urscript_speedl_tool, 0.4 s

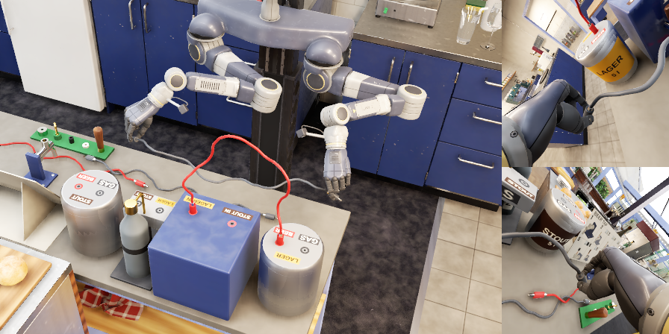R -337 1281 1545, -30 95 -3, -73 -25 -64, 4, tips 15 33 124, 16 60 125, 7 45 62, -10 43 56, -22 41 51. L 292 1288 1312, 17 97 -18, 15 16 98, 5, tips 15 -31 124, 16 -58 125, 7 -45 62, -10 -43 56, -22 -42 51. Base. Camera 1488, 2 67 74, 100 -3 0

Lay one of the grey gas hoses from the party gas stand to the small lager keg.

speedl(in_tool([0.074, 0.068, -0.119, 0.02, 0.51, 0.50]), a=5) # right
rq_move(255) # right
set_thumb([0.000, 0.000, 0.000]) # right
set_index([0.000, 0.000, 0.000]) # right
set_middle([0.000, 0.000, 0.000]) # right
set_ring([0.000, 0.000, 0.000]) # right
set_little([0.000, 0.000, 0.000]) # right
speedl(in_tool([-0.018, -0.091, -0.107, -0.02, 0.56, -0.30]), a=5) # left
rq_move(255) # left
set_thumb([0.000, 0.000, 0.000]) # left
set_index([0.000, 0.000, 0.000]) # left
set_middle([0.000, 0.000, 0.000]) # left
set_ring([0.000, 0.000, 0.000]) # left
set_little([0.000, 0.000, 0.000]) # left
set_base([0.000, 0.000, 0.000])
